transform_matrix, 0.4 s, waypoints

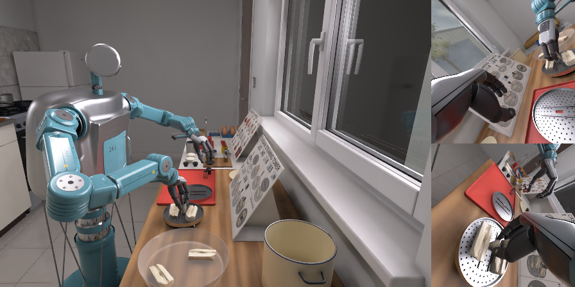R 449 -129 69, 23 -5 -97, 19 98 0, 17, tips 15 29 124, 21 61 125, 4 61 125. L 500 139 151, 30 -31 -90, -62 65 -44, 40, tips 15 -20 124, 21 -74 125, 4 -75 125. Base. Camera 659 -997 573, -9 95 -29, 100 10 1
right matrix: -0.954 0.195 0.227 0.449 0.189 0.981 -0.046 -0.129 -0.232 -0.001 -0.973 0.069; gripper: 0.017; thumb: 0.015 0.029 0.124; index: 0.021 0.061 0.125; middle: 0.004 0.061 0.125
left matrix: -0.720 -0.624 0.303 0.500 -0.694 0.648 -0.313 0.139 -0.001 -0.436 -0.900 0.151; gripper: 0.040; thumb: 0.015 -0.020 0.124; index: 0.021 -0.074 0.125; middle: 0.004 -0.075 0.125
base: 0.000 0.000 0.000

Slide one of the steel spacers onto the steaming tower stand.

right matrix: -0.958 0.194 0.212 0.450 0.188 0.981 -0.048 -0.129 -0.217 -0.006 -0.976 0.068; gripper: 0.002; thumb: 0.015 0.042 0.121; index: 0.020 0.056 0.124; middle: 0.004 0.053 0.122
left matrix: -0.720 -0.625 0.302 0.500 -0.694 0.648 -0.313 0.139 0.000 -0.435 -0.900 0.151
